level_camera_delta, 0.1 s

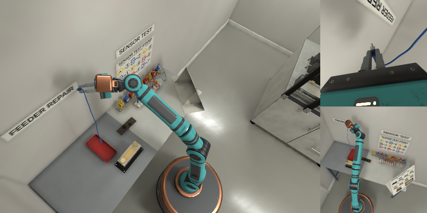R -246 703 484, -97 1 -26, 22 57 -79, 12. Camera 1339, 13 85 51, 99 -15 0

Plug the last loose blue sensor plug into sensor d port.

R586478527493508503488
